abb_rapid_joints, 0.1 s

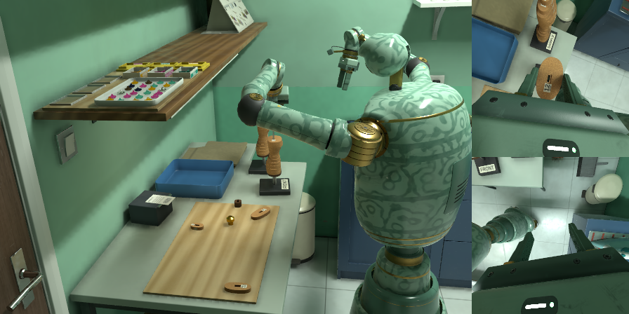R joints 118 70 -86 84 -121 130 -72, 481 -434 322, 11 23 -97, 70 -71 -9, 70. L joints 116 28 -88 98 -106 83 -5, 524 19 313, 30 -40 -87, -80 -60 0, 47. Torso joints 317. Base. Camera -478 1397 843, 61 -70 -38, -77 -64 -5
T_ROB_R: MoveAbsJ [118.0,69.7,-85.7,83.9,-120.9,130.1,-71.7], vmax, fine, tool0;
T_ROB_R: g_MoveTo 69.5;
T_ROB_L: MoveAbsJ [115.6,27.9,-88.0,97.9,-106.1,82.5,-4.8], vmax, fine, tool0;
T_ROB_L: g_MoveTo 47.1;
Set_torso [317.3];
Set_base [0.0,0.0,0.0];

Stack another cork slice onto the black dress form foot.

T_ROB_L: MoveAbsJ [115.0,28.1,-88.2,98.5,-106.7,81.9,-4.1], vmax, fine, tool0;
T_ROB_L: g_MoveTo 42.2;
Set_base [-0.1,-0.1,0.0];
